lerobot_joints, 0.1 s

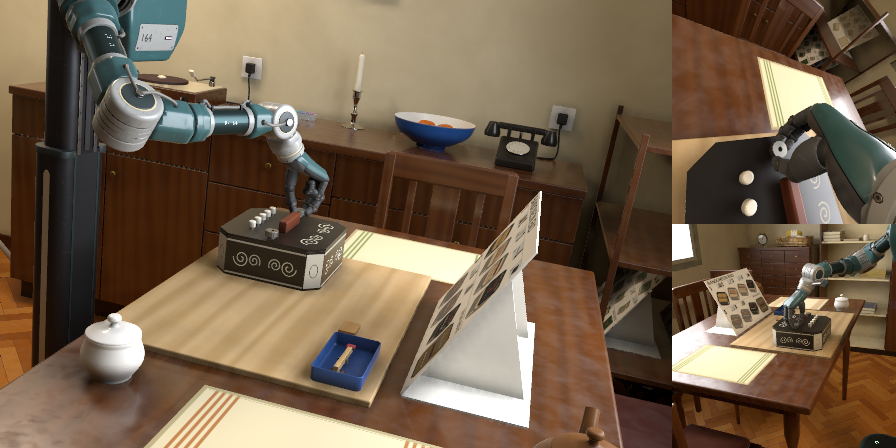R joints 49 28 -76 102 47 -54 10, 461 80 877, 0 -1 -100, 48 88 -1, 16, tips 14 30 124, 23 62 126, 6 59 125, -10 42 56, -21 41 51. Torso joints 786. Base. Camera 1114 -1374 1321, -35 89 -28, 91 40 13
{"j1.pos": 48.6, "j2.pos": 28.4, "j3.pos": -76.4, "j4.pos": 102.4, "j5.pos": 47.3, "j6.pos": -53.7, "j7.pos": 10.0, "grip.pos": 17, "thumb_x.pos": 14.1, "thumb_y.pos": 29.8, "thumb_z.pos": 124.2, "index_x.pos": 23.4, "index_y.pos": 62.3, "index_z.pos": 125.7, "middle_x.pos": 5.5, "middle_y.pos": 59.0, "middle_z.pos": 124.8, "ring_x.pos": -10.1, "ring_y.pos": 41.7, "ring_z.pos": 56.3, "little_x.pos": -21.5, "little_y.pos": 41.0, "little_z.pos": 50.9, "t1.pos": 786.3, "forward.pos": 0.0, "left.pos": 0.0, "turn_left.pos": 0.0}

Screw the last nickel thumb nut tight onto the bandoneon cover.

{"j1.pos": 40.7, "j2.pos": 24.8, "j3.pos": -71.7, "j4.pos": 107.6, "j5.pos": 23.0, "j6.pos": -67.5, "j7.pos": 39.9, "grip.pos": 1, "thumb_x.pos": 18.2, "thumb_y.pos": 47.1, "thumb_z.pos": 119.1, "index_x.pos": 21.5, "index_y.pos": 50.3, "index_z.pos": 121.7, "middle_x.pos": 5.4, "middle_y.pos": 51.4, "middle_z.pos": 121.6, "ring_x.pos": -10.5, "ring_y.pos": 42.0, "ring_z.pos": 56.0, "little_x.pos": -21.1, "little_y.pos": 41.2, "little_z.pos": 50.7, "t1.pos": 786.3, "forward.pos": 0.0, "left.pos": 0.1, "turn_left.pos": 0.0}
